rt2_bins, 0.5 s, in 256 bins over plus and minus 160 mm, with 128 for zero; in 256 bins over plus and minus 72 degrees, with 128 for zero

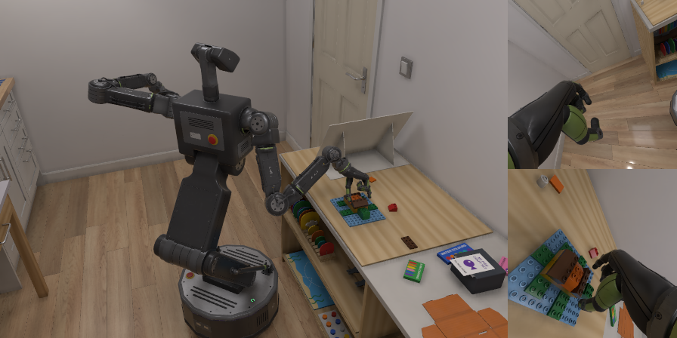R 143 -597 81, -33 -30 -89, 69 -72 -2, 48, tips 15 4 124, 15 90 125, 6 44 66, -10 41 59, -22 40 53. L 278 423 231, 1 0 -100, -92 39 -1, 18, tips 17 -24 106, 17 -70 108, 7 -44 74, -10 -40 66, -21 -39 59. Base. Camera -1303 -935 1118, 74 42 -52, 47 -88 -5

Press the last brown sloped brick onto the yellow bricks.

0 127 127 129 148 106 126 128 128 129 128 128 128 128 128 127 132 128 129 131 128 127 131 128 128 128 128 128 128 207 128 128 128 128 128 128 128 128 128 128 128 128 128 128 128 128 128 128
